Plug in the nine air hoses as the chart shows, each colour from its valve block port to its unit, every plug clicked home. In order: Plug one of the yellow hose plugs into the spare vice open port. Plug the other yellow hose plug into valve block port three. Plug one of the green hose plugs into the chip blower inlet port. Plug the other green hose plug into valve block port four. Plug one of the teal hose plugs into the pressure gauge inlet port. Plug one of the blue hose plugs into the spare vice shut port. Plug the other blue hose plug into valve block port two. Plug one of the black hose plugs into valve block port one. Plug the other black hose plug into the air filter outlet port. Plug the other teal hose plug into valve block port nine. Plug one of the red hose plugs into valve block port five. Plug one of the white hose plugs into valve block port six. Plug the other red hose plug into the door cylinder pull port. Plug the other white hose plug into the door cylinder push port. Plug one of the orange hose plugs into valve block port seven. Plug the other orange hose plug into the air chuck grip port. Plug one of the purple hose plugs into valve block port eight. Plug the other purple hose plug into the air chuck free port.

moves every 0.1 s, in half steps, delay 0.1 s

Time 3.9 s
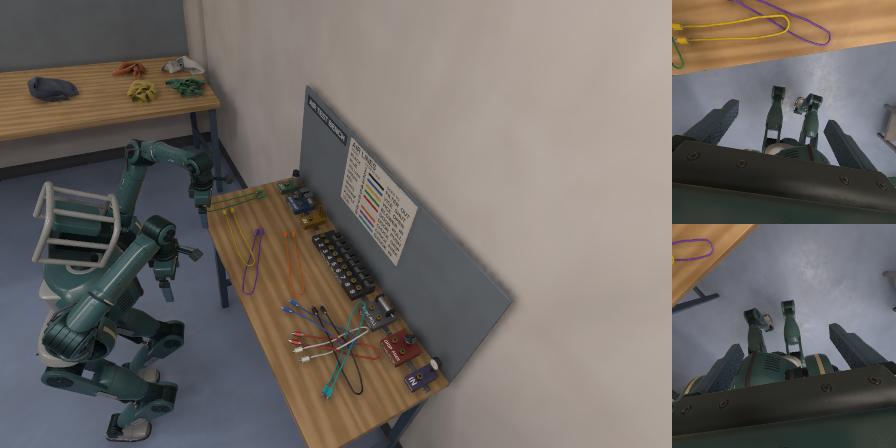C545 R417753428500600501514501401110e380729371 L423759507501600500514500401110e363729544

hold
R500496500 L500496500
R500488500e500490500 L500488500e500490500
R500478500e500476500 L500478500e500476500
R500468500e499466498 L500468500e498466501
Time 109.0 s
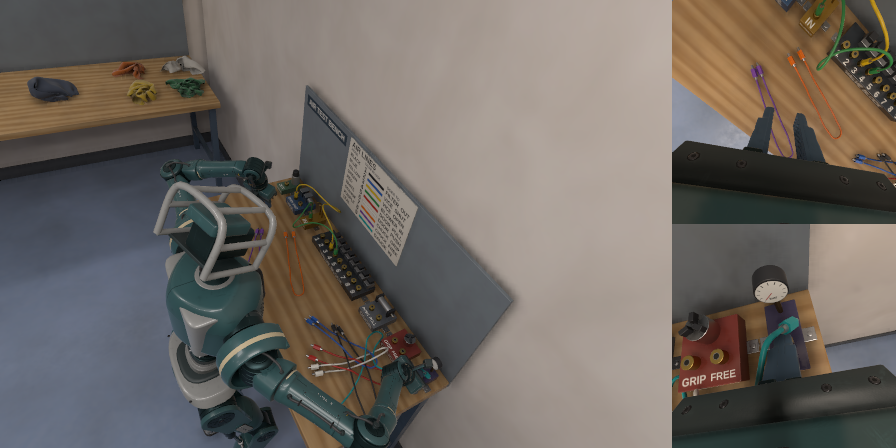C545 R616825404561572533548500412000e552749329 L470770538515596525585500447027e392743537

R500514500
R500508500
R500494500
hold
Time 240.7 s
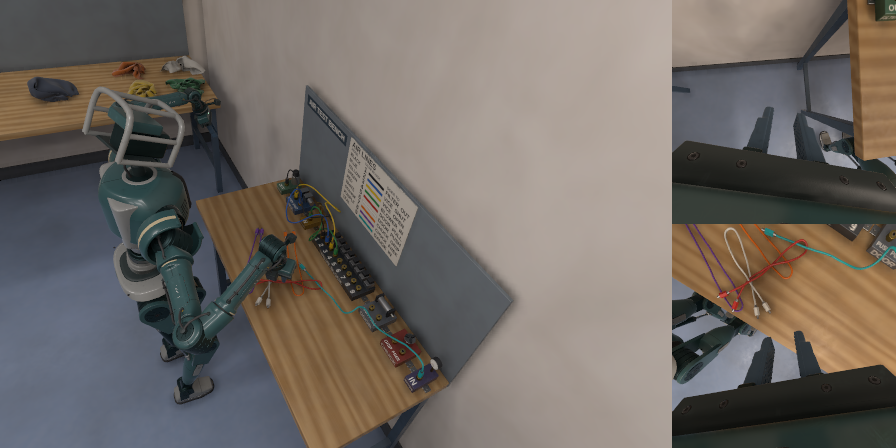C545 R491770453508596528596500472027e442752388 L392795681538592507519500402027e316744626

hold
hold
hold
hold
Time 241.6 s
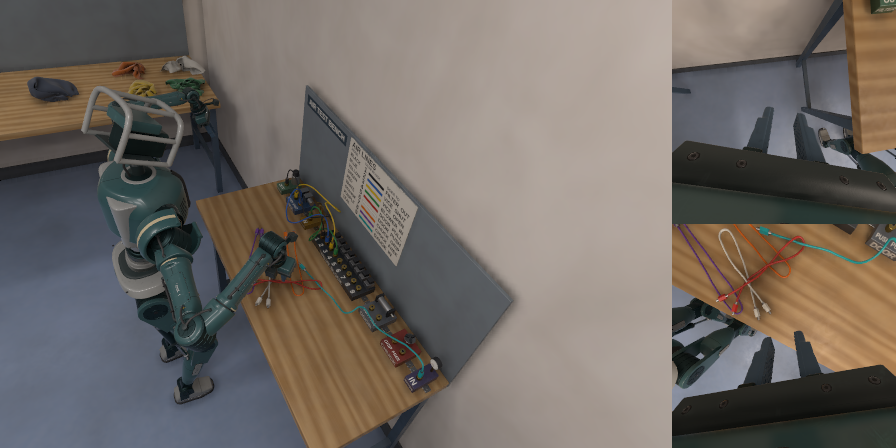C545 R491771455509597524593500464027e444749390 L391793677538592506515501401027e312744625

R527532532482548513500 L486452410500526504500
R527534532480550515500 L486450410498526505500
R528536534482550514500 L486448410499526507500
R529540535483548516500 L486448410499526507500
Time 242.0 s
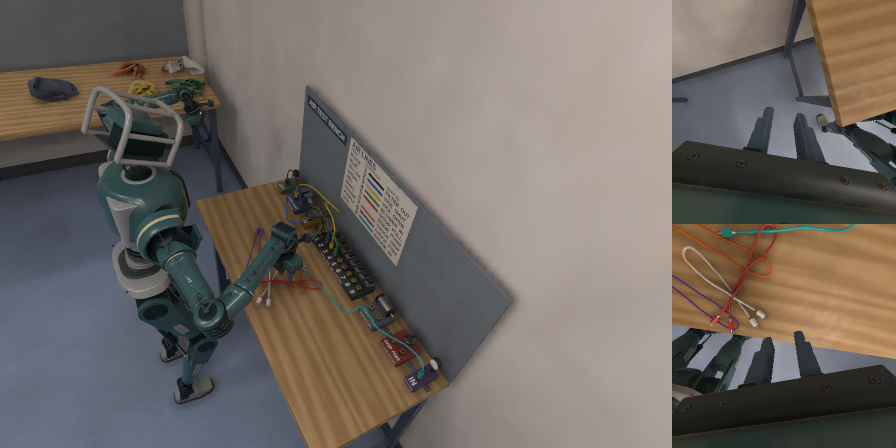C545 R497778462505600506575501434027e456741397 L388784658535594500498501400027e305745620

R527542536486548517500 L485452408498526505500
R527544536488550518500e553478560 L486456410500526504500
R526544539489550520500e546478559 L489466426500520504500e495508493
R527546541492548521500 L491478445497514503500e499512498
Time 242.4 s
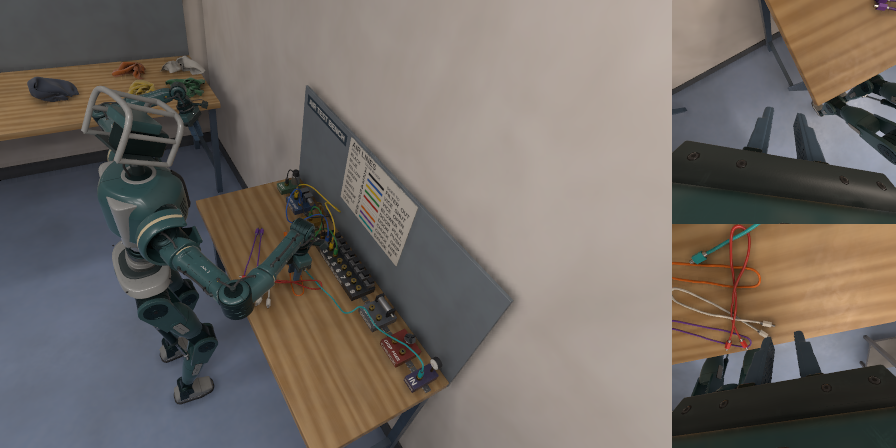C545 R503787469491599496546500411027e468736409 L385773639530595495479501402027e301746618

R525546541495548522500 L496490471496508502500e498504501
R525548541495548524500 L500498489498504501500e500496500
R523546542497548523500 Le500500500
R523546547502548523500
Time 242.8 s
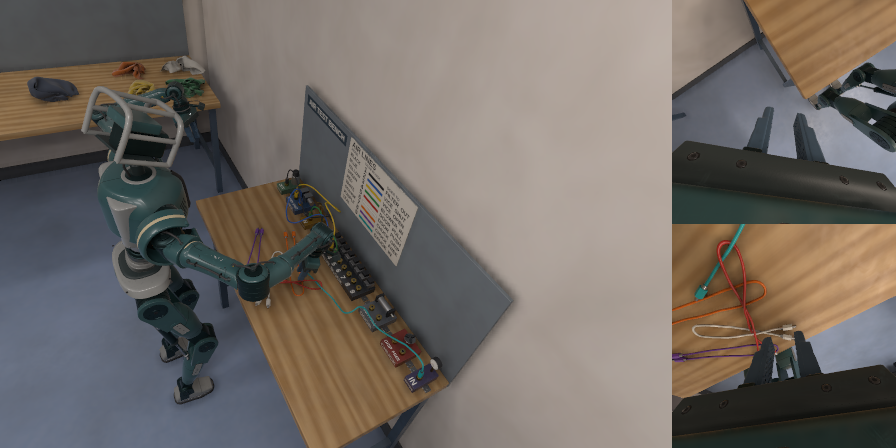C545 R509797478472596497511500401027e477735423 L383771631528596492472500404027e301747617

R522546545503548523500
R522544545505550522500
R521542548507550521500
R518540547510548522500
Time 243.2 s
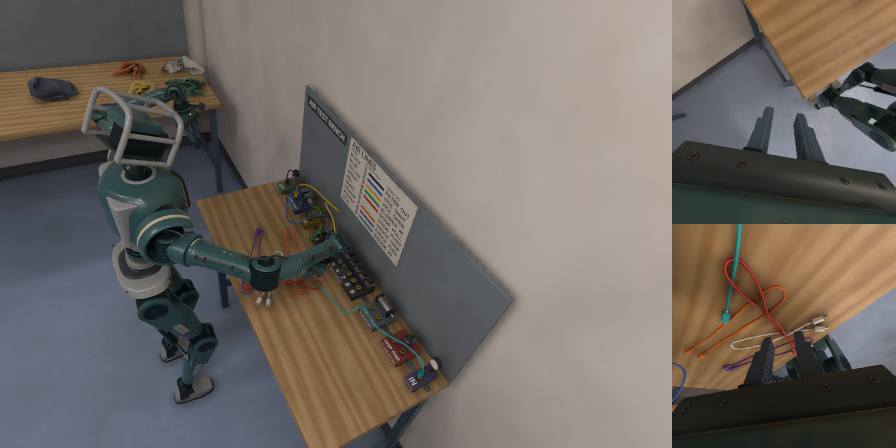C545 R514807488457589512474500403027e483741434 L383771631528596492472500404027e301747617

R517536547512548521500
R516536545513550520500
R514532546514550518500
R511528545514546518500
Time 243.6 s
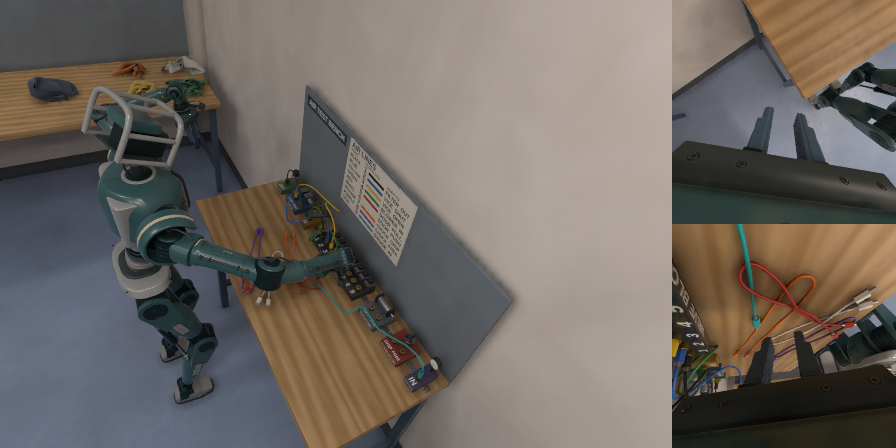C545 R518815498451580536441500419027e484749440 L383771631528596492472500404027e301747617

R510524542512534512500
R506520534509522505500
R502510519505510502500
R500504504
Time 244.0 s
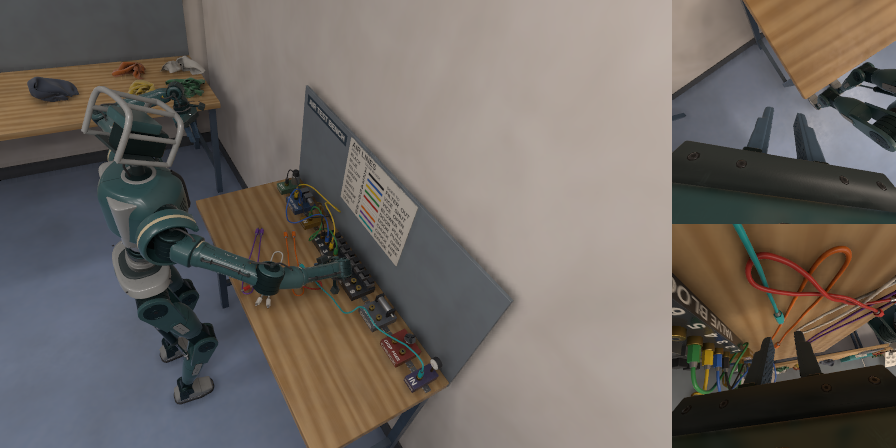C545 R520820507456571555422500438027e484756441 L383771631528596492472500404027e301747617

hold
hold
R491518519
R483536536
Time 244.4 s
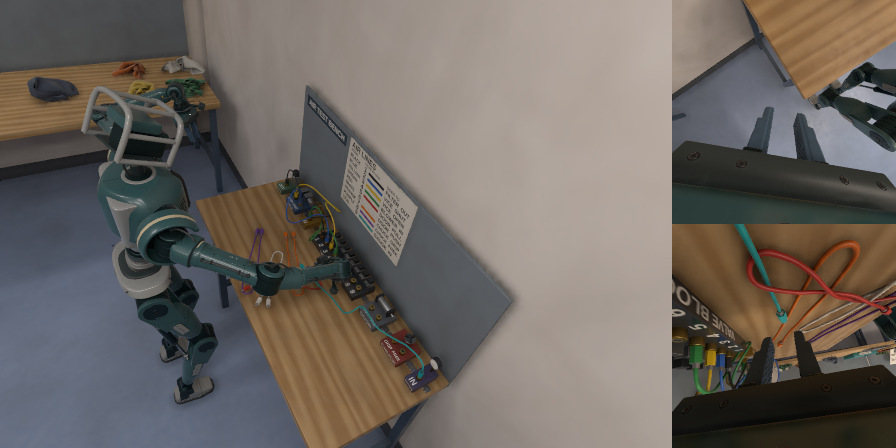C545 R520821507457571556421500439027e484756441 L383771631528596492472500404027e301747617

R480548539501498502500
R487550530e494540527
R492544517
R498536505
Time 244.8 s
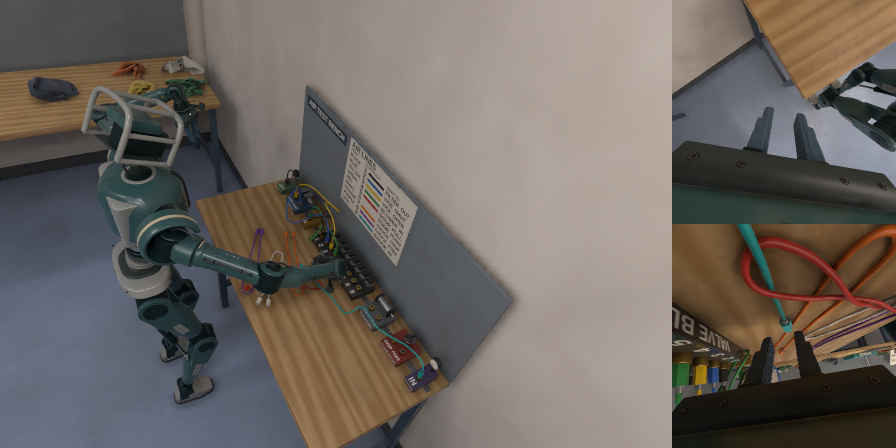C545 R517830515456570556422500438027e484762447 L383771631528596492472500404027e301747617

R500528500
R497522499502500499509
R493512494
R487504490500502500514
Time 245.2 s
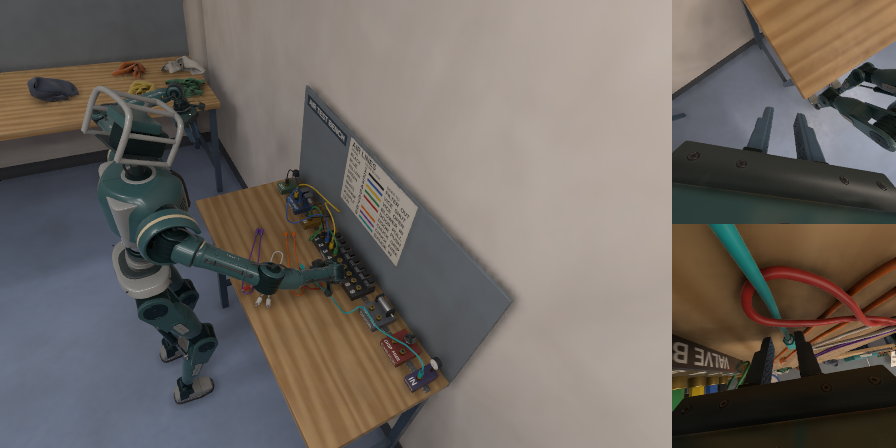C545 R517837515456570556422500438031e483767449 L383771631528596492472500404027e301747617

R485502487
R486502489500500500487
R498500501
R509498511
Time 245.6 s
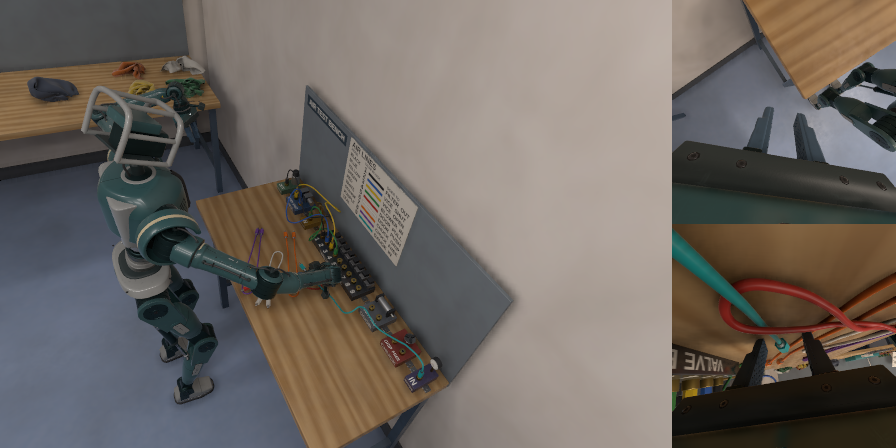C545 R514837513456570557421501439042e482766444 L383771631528596492472500404027e301747617

R509498511
hold
hold
hold
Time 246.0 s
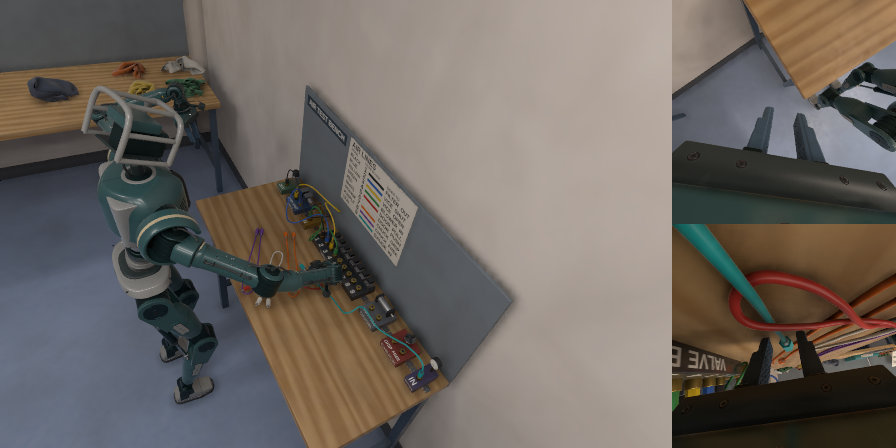C545 R515837515456570557421500438032e482767447 L383771631528596492472500404027e301747617

hold
hold
R493500510497498499495
R486500517497496497500
R483500521
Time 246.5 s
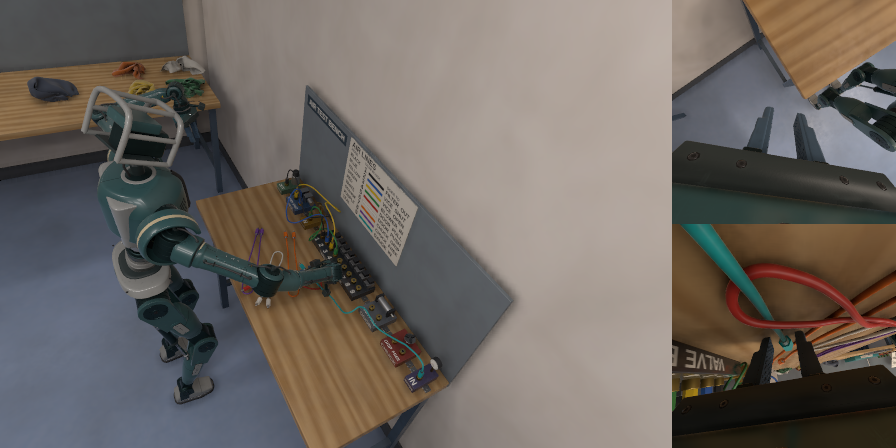C545 R514837516456571555422500438027e482767447 L383771631528596492472500404027e301747617

R486500517500498500500
R490504511
R496508506
hold
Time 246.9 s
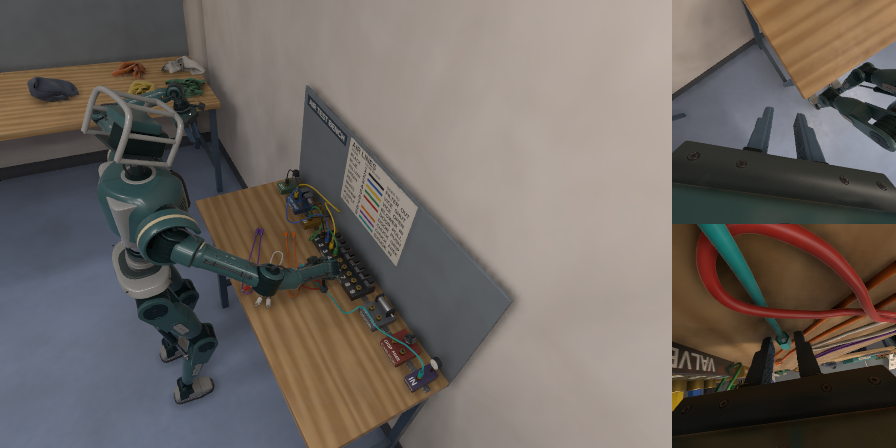C545 R512837519455571555423500437027e483766448 L383771631528596492472500404027e301747617

hold
R498506501498500501474
hold
hold
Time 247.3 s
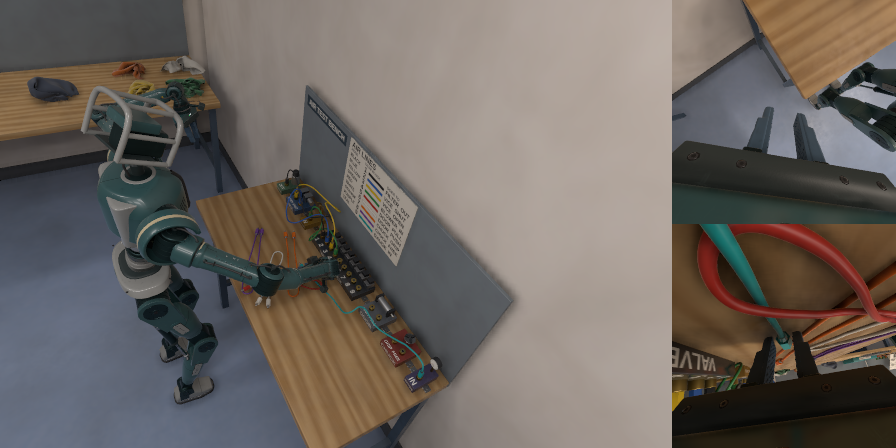C545 R512837519456571555422500437019e483767448 L383771631528596492472500404027e301747617

hold
hold
hold
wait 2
R497482499
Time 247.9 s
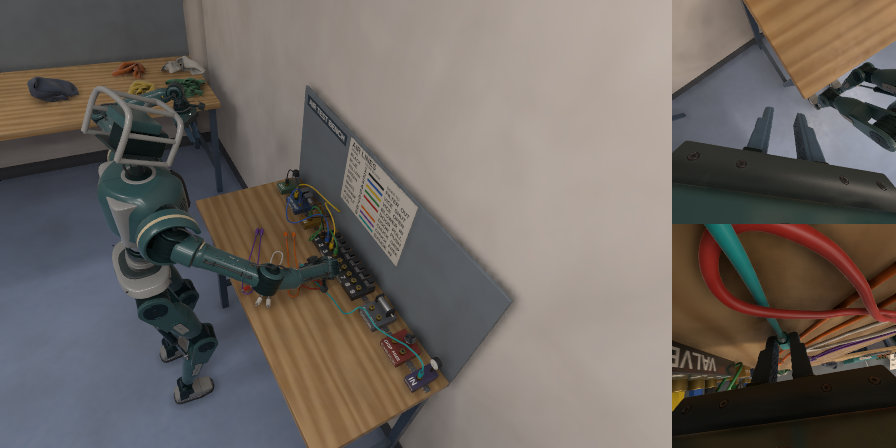C545 R512837519456571555422500437016e483767448 L383771631528596492472500404027e301747617

R501456497498498496500
R505432491497490484500e507446466
R503428481495482474500e503436457
R502430475494476466500e501438458
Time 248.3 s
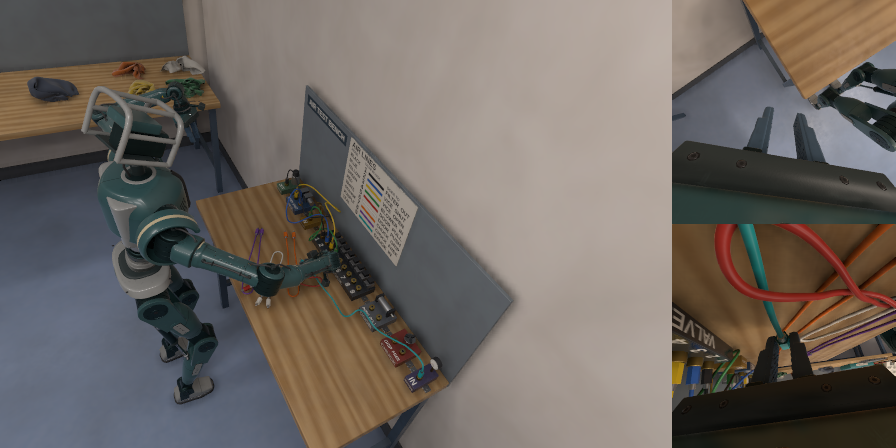C545 R512827518459575551426505433016e483761444 L383771631528596492472500404027e301747617

R504438474494474461500
R507440471493472459500
R510442467491472460500
R512442464490474458500
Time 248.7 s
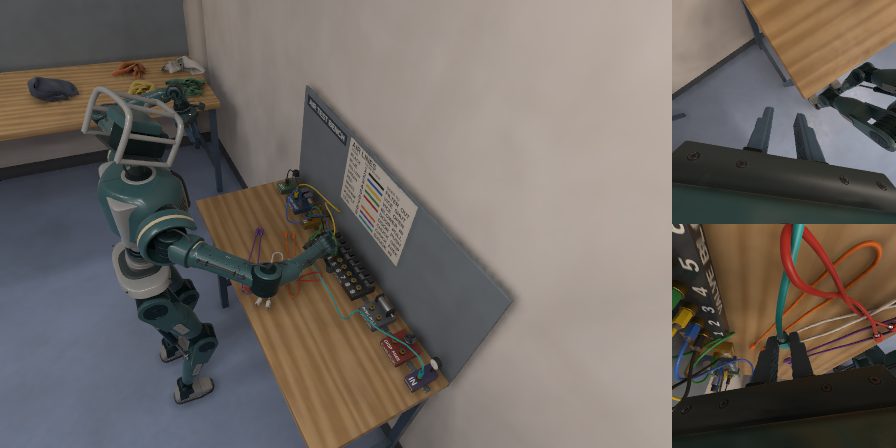C545 R513813512474588540444520419016e483749434 L383771631528596492472500404027e301747617

R514446459493474459500
R521450454493472459500
R526454451491472460500
R534462448491474460500
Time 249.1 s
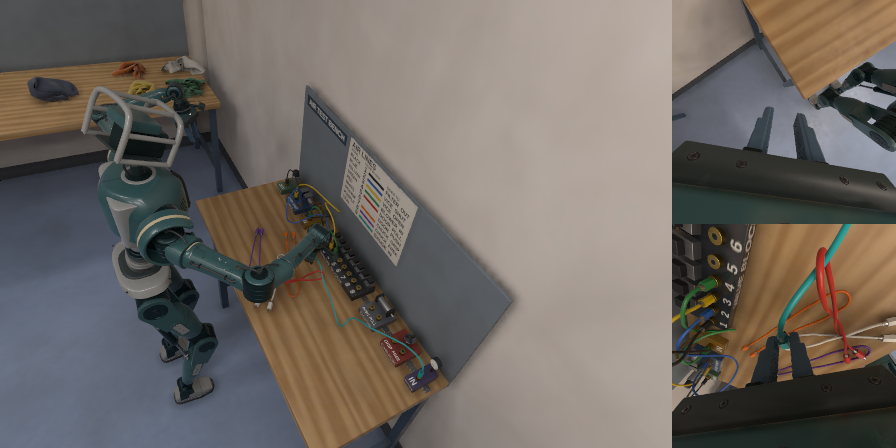C545 R516802503495595531469529409016e479742425 L383771631528596492472500404027e301747617

R539470445493474459500
R546482447493474459500e477494464
R554490450493474459500e480498470
R560498458493474459500e482502475 L500500500
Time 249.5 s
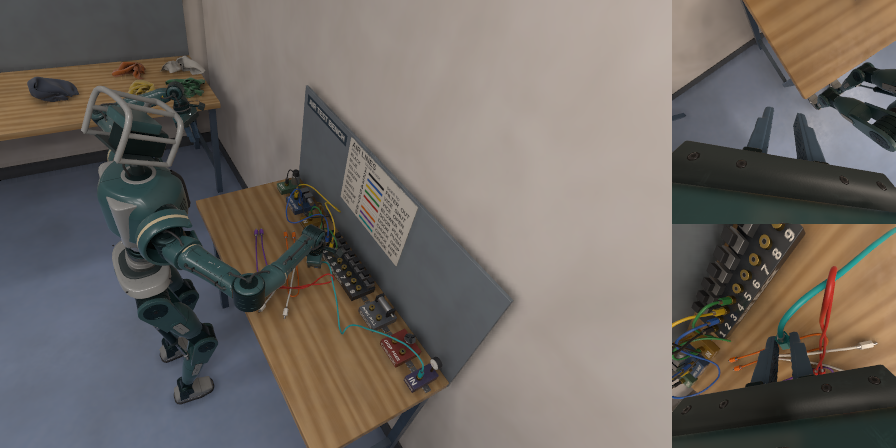C545 R525796491518594527497528404016e474740416 L383770631528596492472500404027e301747617

R565506465492474458500
R569512478492474458500
R569520489491474460500
R569522502491472460500
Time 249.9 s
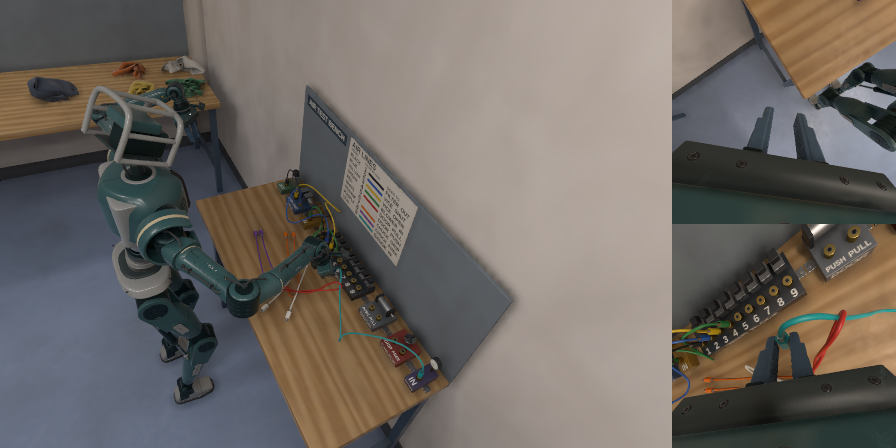C545 R540798485541587528523519405016e471741412 L383771631528596492472500404027e301746617

R568524511493474459500
R571530521494476461500
R571536527495478465500
R561534530497488479500e529510546
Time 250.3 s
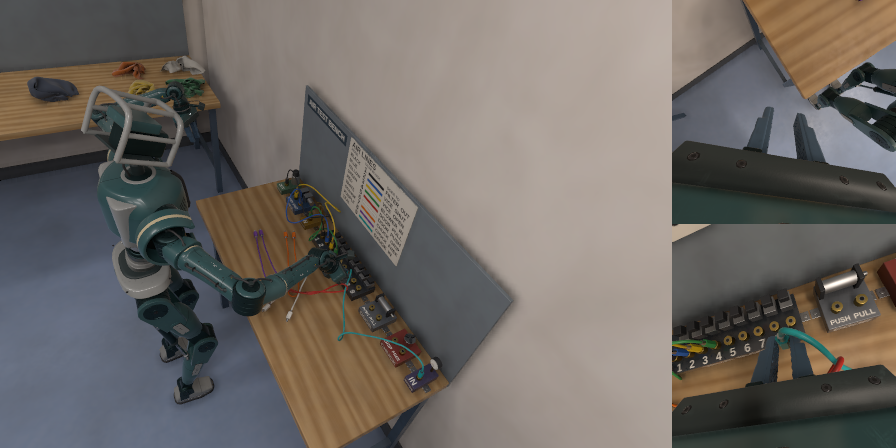C545 R555804487559574532545503411016e473744416 L383770631528596492472500404027e301746617

R548528525499496494500
R526514515
hold
hold
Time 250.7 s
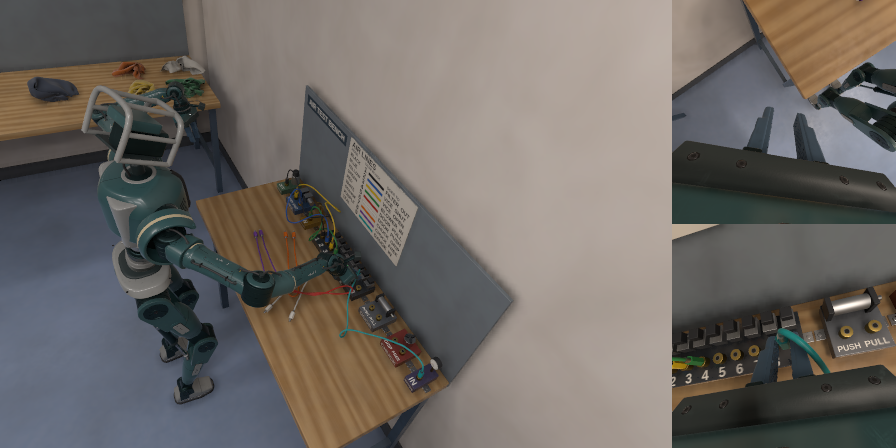C545 R564809491562571534548500412016e478746424 L383771631528596492472500404027e301746617

hold
hold
R510514502
R519528503
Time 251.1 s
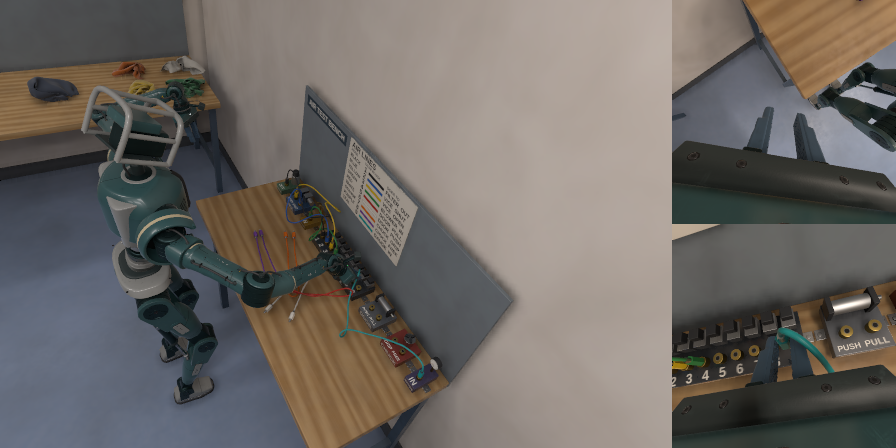C545 R564809491562571534548500412016e478746424 L383771631528596492472500404027e301746617

R521538502
R516540502
R509534500
R504526500
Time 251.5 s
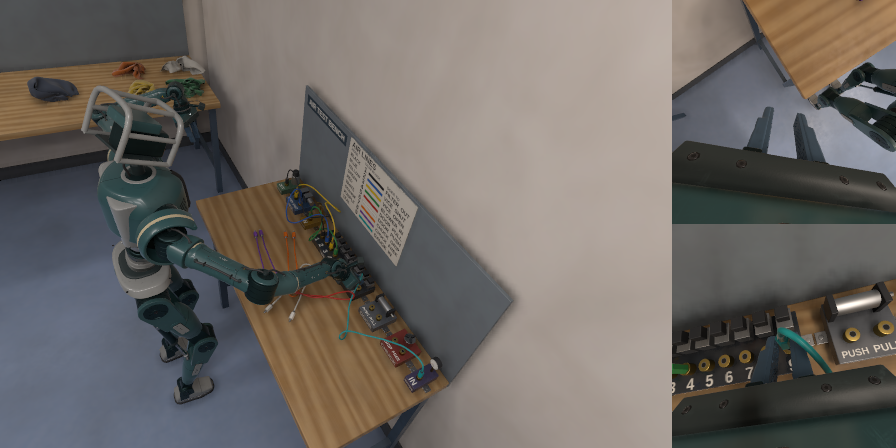C545 R568817492562571534548500412016e480749429 L383771631528596492472500404027e301746617

R502514499
hold
hold
hold
hold
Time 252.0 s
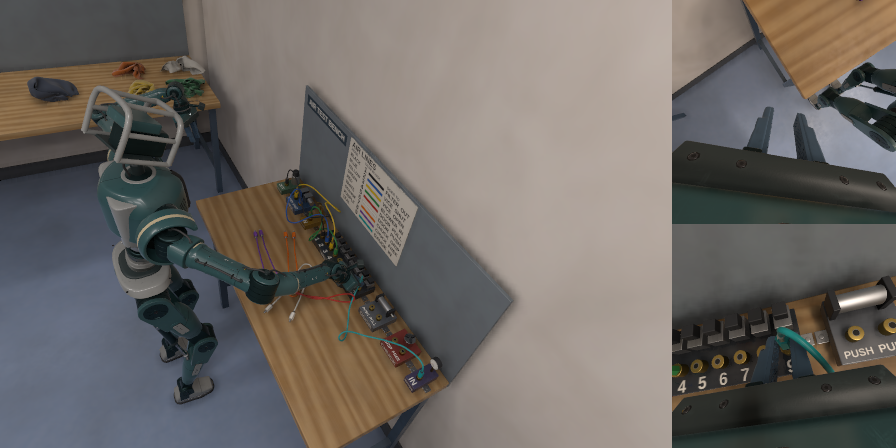C545 R568819492562571534548500412016e481751430 L383771631528596492472500404027e301746617

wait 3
R499506498
R499512498
R500514500
R500512500
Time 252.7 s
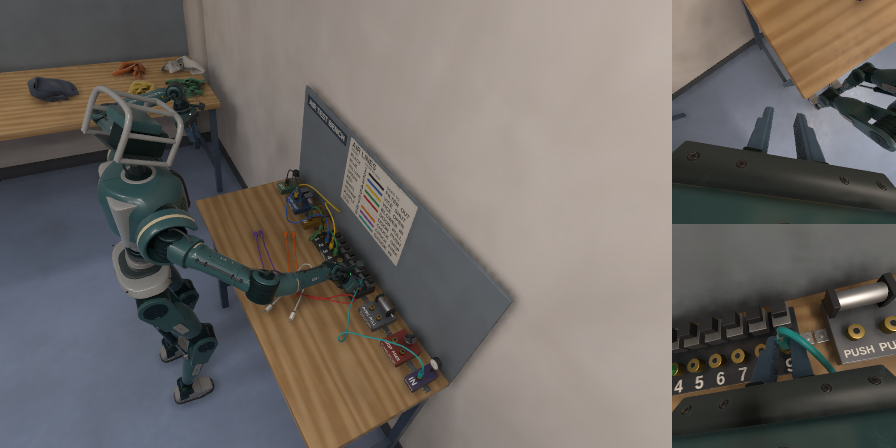C545 R568821492562571534548500412016e481751430 L383771631528596492472500404027e301746617

R500512500
R499514498
R499512498 L500500500
hold
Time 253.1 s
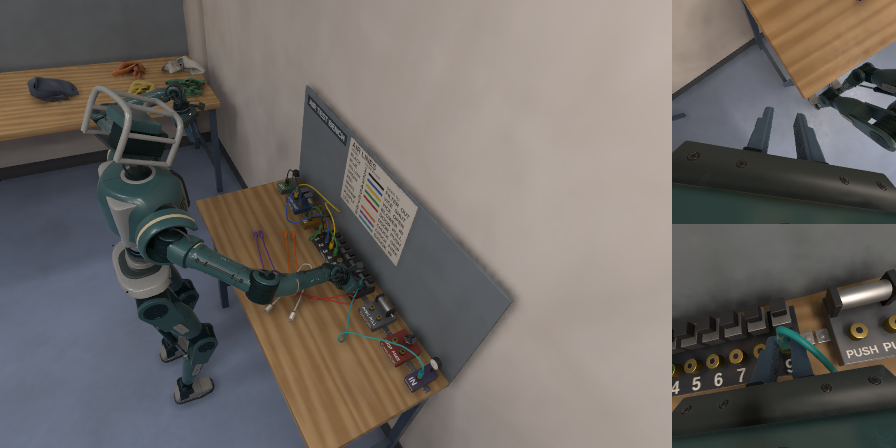C545 R568822492563570535548500412016e481753431 L383771631528596492472500404027e301746617

hold
R499518498
R499526498
R502532499
R502536499
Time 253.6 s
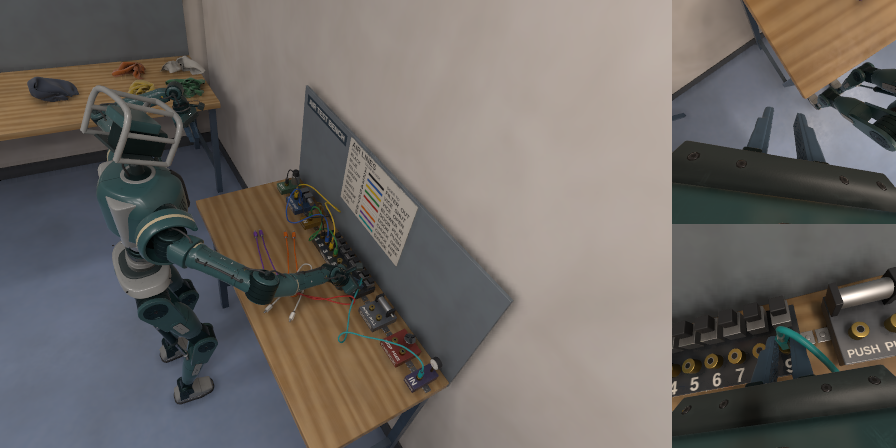C545 R568823492563569535548500412016e481753431 L383771631529596492472500404027e301746617

R502536499
R502526499
R501514497
R499502498
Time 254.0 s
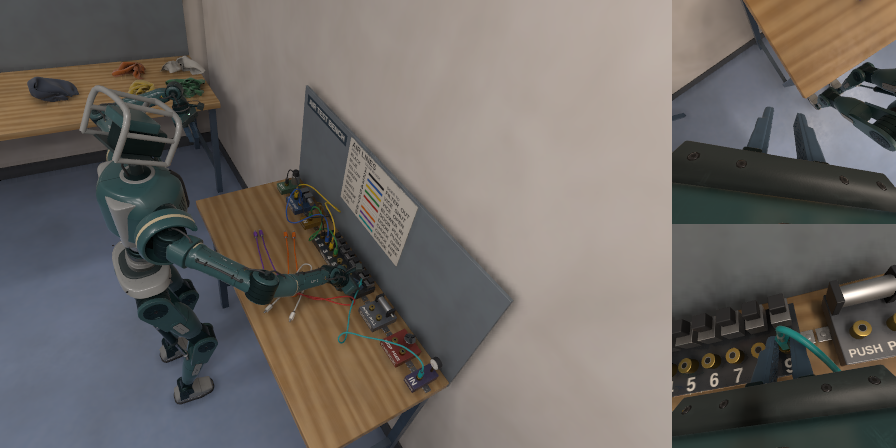C545 R568824492563569535548500412016e481754432 L383771631529595492472500404027e301746617

R499496498e503486501
R499494498
R499502498
R499510498
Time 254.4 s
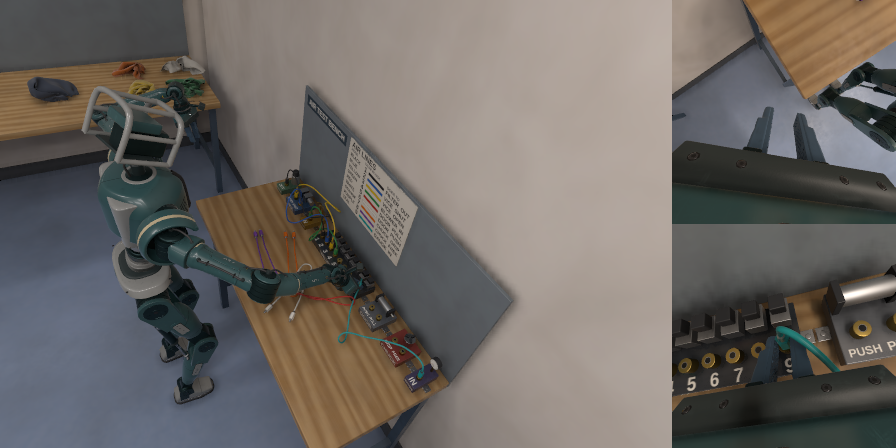C545 R568824492562571534548500412016e481753432 L383771631528596492472500404027e301747617

R499506498
R499502498
hold
hold
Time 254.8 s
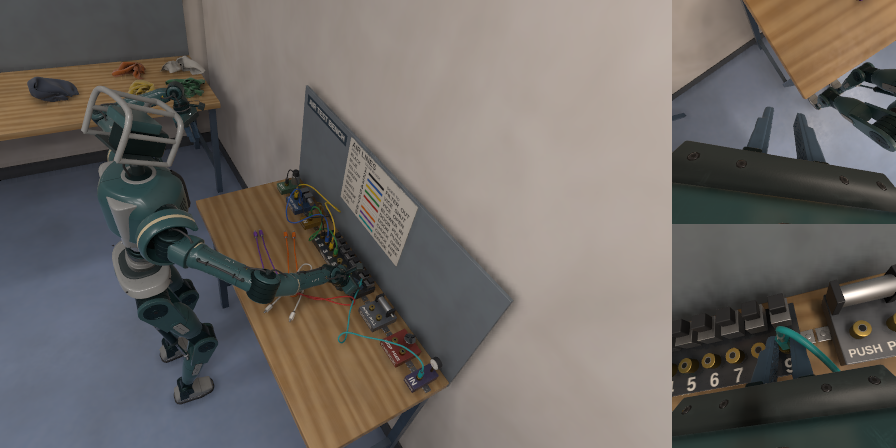C545 R568824492562570534548500412016e481753432 L383771631528596492472500404027e301747617

R499502498500500500511
hold
hold
R500498500
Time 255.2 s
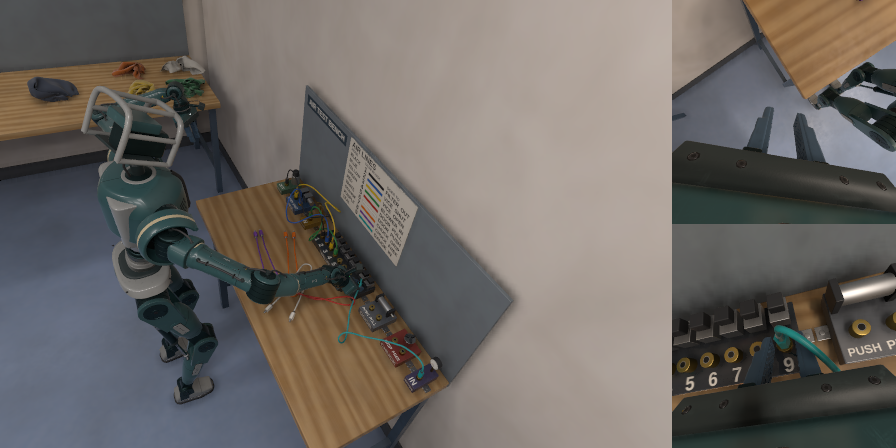C545 R568825492562570534548500412027e481753432 L383771631528596492472500404027e301747617

R497494499
R485480491
R470462483
R450440472498500501500
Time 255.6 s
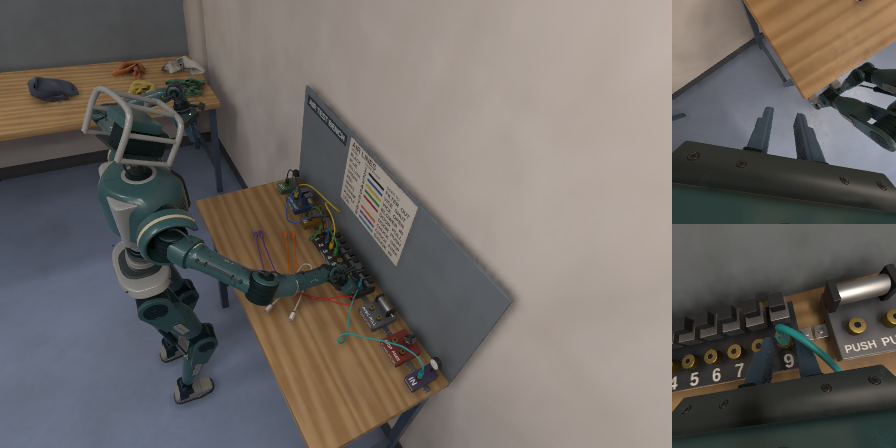C545 R566822490562570534548500412027e480752429 L383771631528596492472500404027e301747617

R435428463497500503500
R429426457493500514500
R423434455485500526500
R417438456481498532500
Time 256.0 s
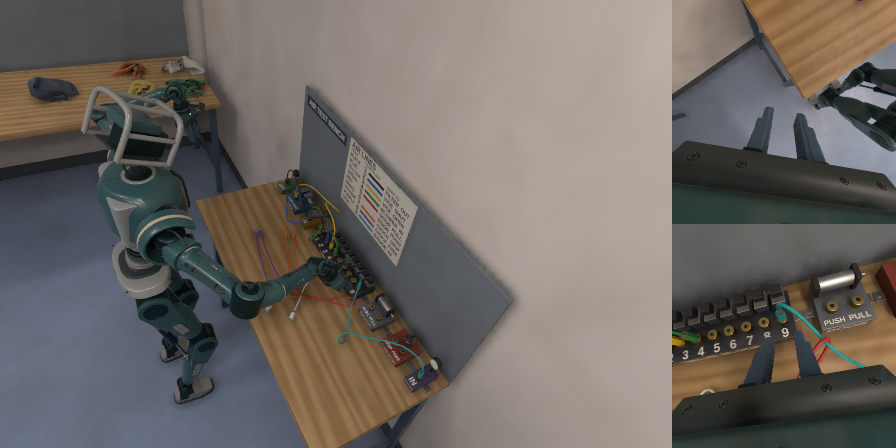C545 R552807482558576531548500412027e472746414 L383771631528596492472500404027e301747617

R414442455480498535500
R428456462483498531500
R448468471487500525500
R474484485491500515500
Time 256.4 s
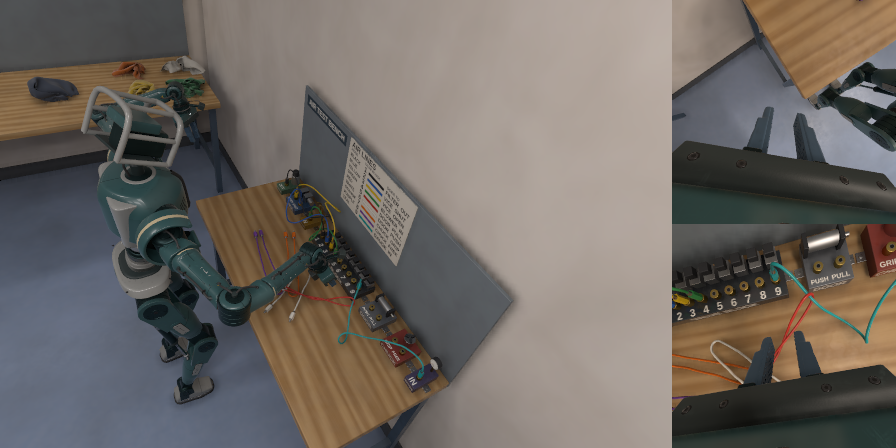C545 R535796473539590521549500413027e466742406 L383771631528596492472500404027e301747617

R491496495
R498502501
hold
hold
hold
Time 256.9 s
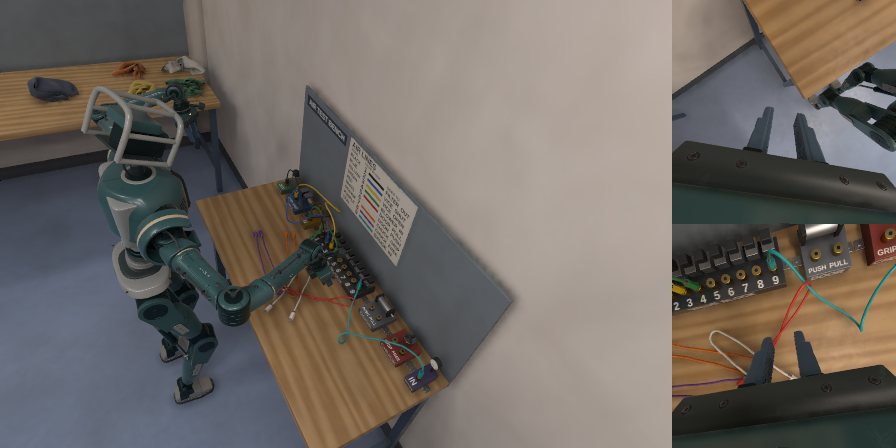C545 R533795472535592519549500413027e465741406 L383771631528596492472500404027e301747617

hold
R501502502
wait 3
R491500504500506509500
R482504508500514520500e514488518
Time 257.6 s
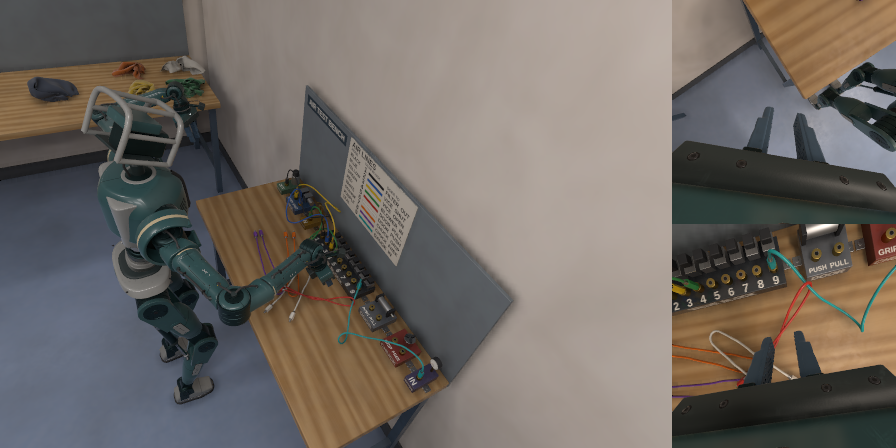C545 R533795472535592519549500413027e465741406 L383771631528596492472500404027e301747617

R475508513500522530500
R469514514499526538500
R467520515498528540500
R470522516499530542500
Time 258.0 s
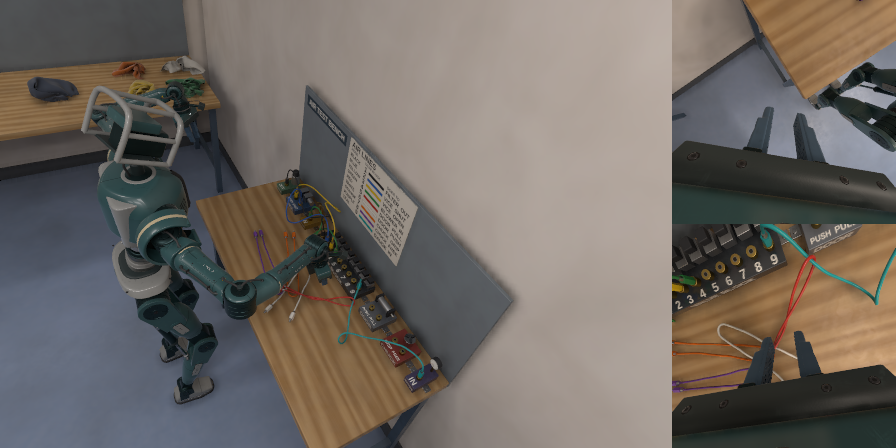C545 R528797475517597515534509406027e470739411 L383771631528596492472500404027e301747617

R470526516499528542500
R472530515499528542500
R472532515499528542500
R472534515499528542500
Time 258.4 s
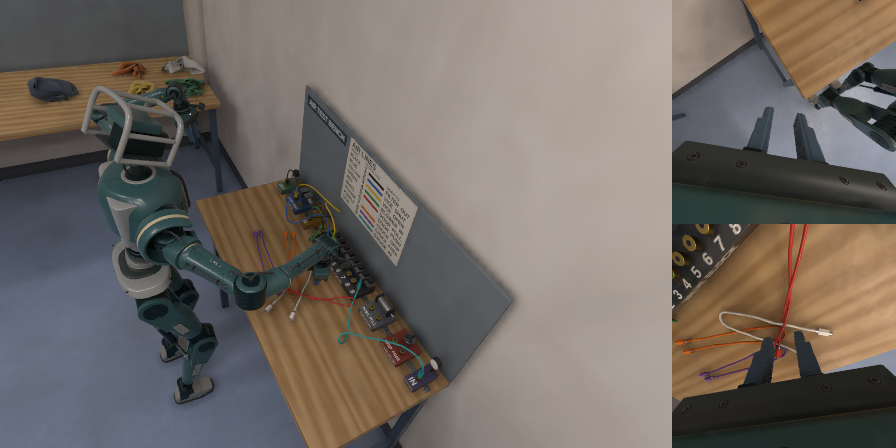C545 R522802478489598514509515402027e475740418 L383771631528596492472500404027e301747617

R472534515498528540500
R472534517498530540500
R472532517499530542500e517518534
R471532517499528542500
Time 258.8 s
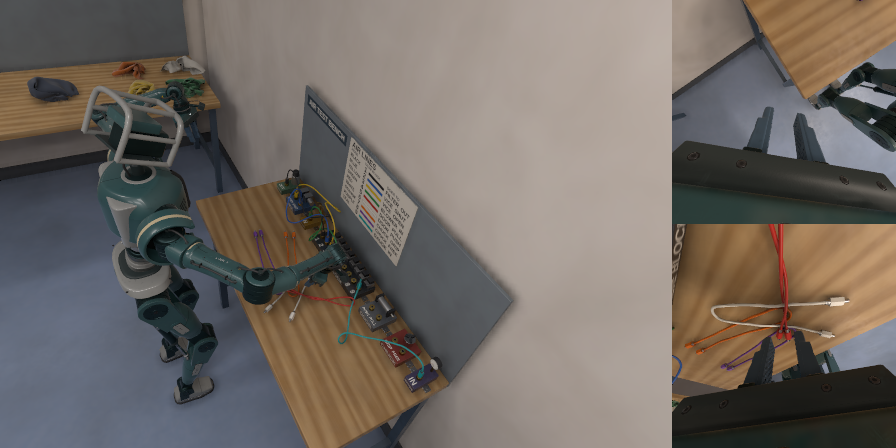C545 R516810482463591518483513402027e479744426 L383771631528596492472500404027e301747617

R469528518500528539500
R467528519500526539500
R471524517500520530500
R476518515499512518500
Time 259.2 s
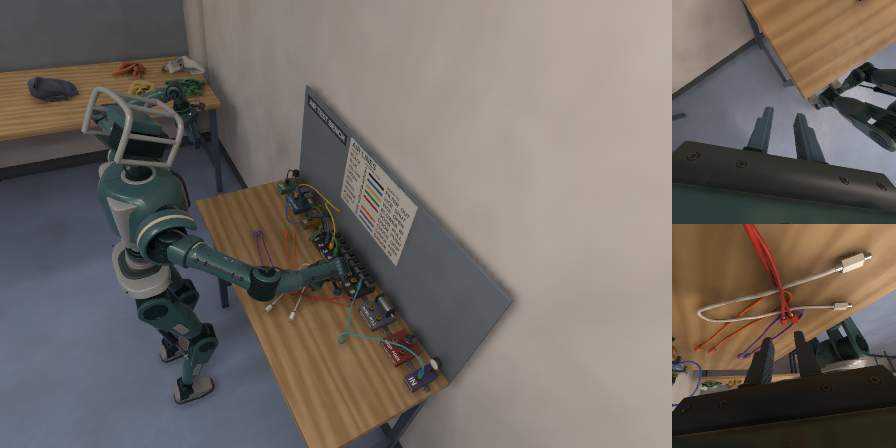C545 R509816485441576528460504408027e482750432 L383770631528596492472500404027e301747617

R486510508499506507500
R495504502501502502500
hold
R500500500500500500500
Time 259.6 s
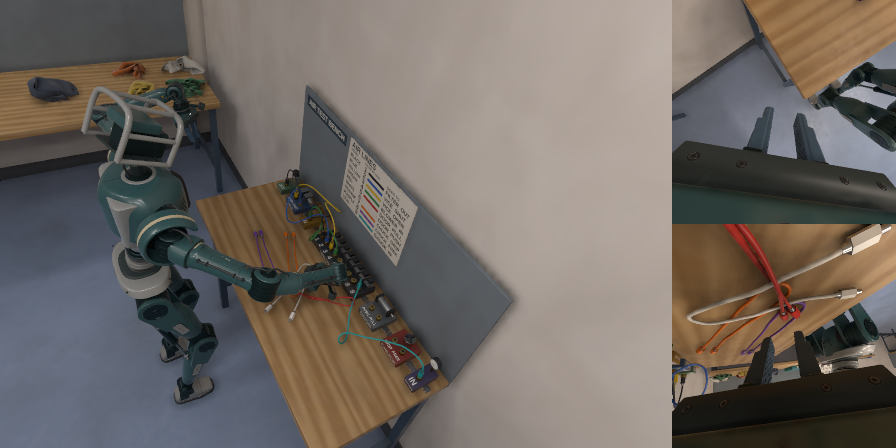C545 R506819488437571532455500411027e482753433 L383771631528596492472500404027e301747617

R497500503
R480508513499502498500
R460518524498504496500
R448526530498508495500
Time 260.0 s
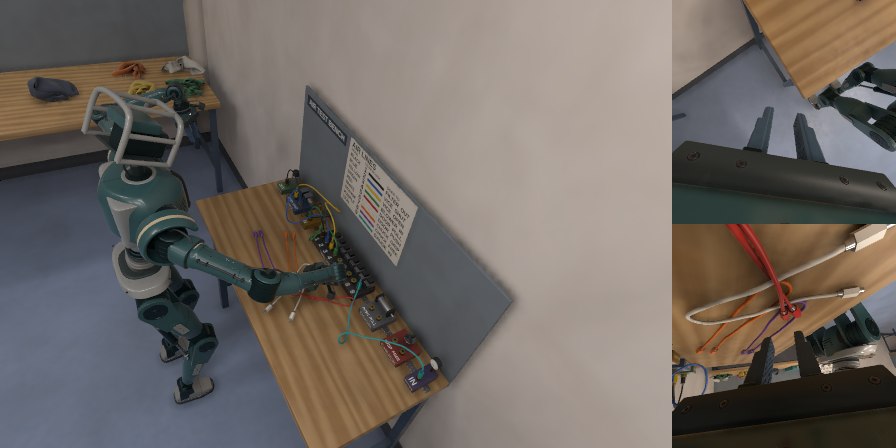C545 R504819489437571532454500411027e481752432 L383771631528596492472500404027e301747617

R445532533497508493500
R452538530497508493500e495500489
R462542523498506495500
R480536513
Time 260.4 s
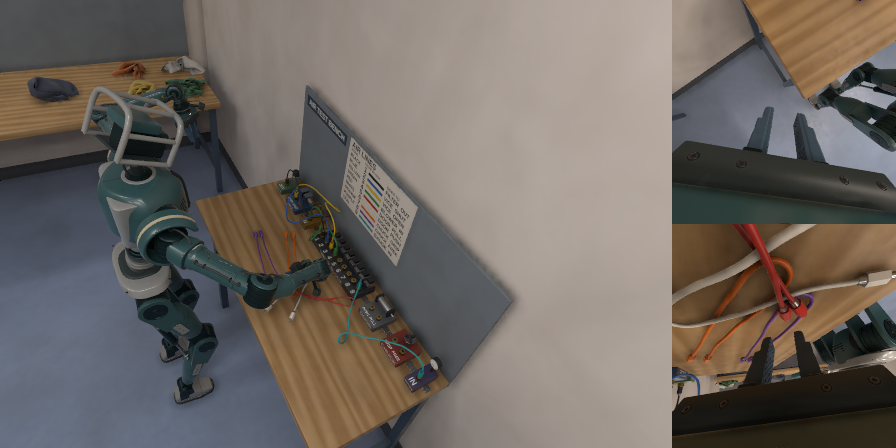C545 R493826496443575534450500414027e479753428 L383770631528596492472500404027e301747617

R493530503
R500524500
R499522498500500500511
R498514496
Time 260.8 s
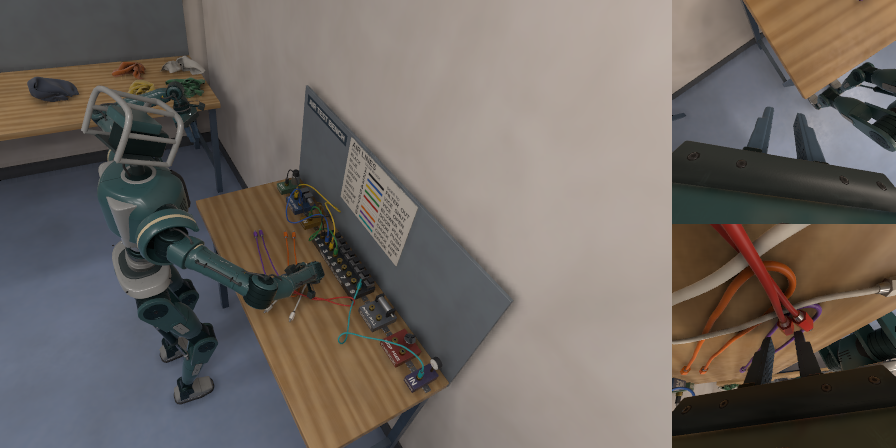C545 R490833497444575534448500414027e480755429 L383771631528596492472500404027e301746617

R497506493500500500515
R495502489
R496500486500500500489
R506500489
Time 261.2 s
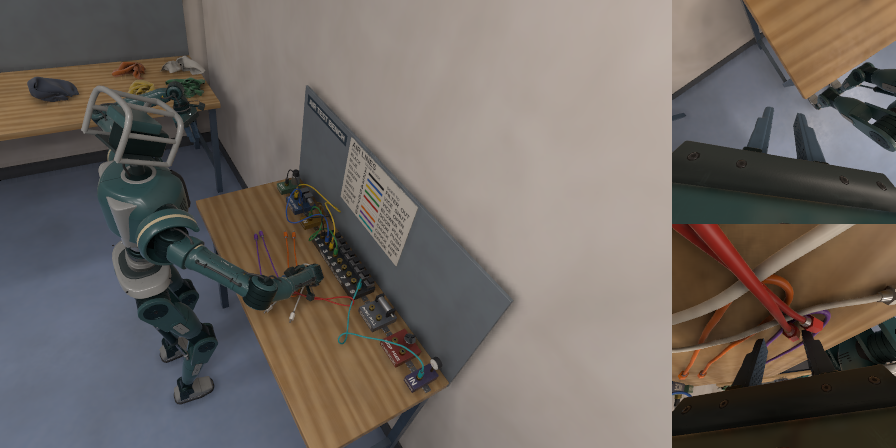C545 R489835496444575534448500414045e479756428 L383771631528596492472500404027e301746617

R517500495
hold
R504500500
hold
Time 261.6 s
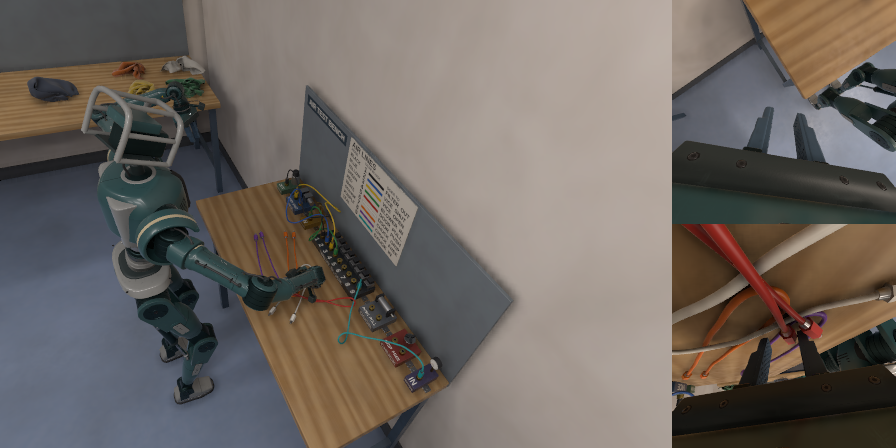C545 R491835495444575534448500414034e479756428 L383771631528596492472500404027e301746617

hold
hold
hold
R502498495501494502493
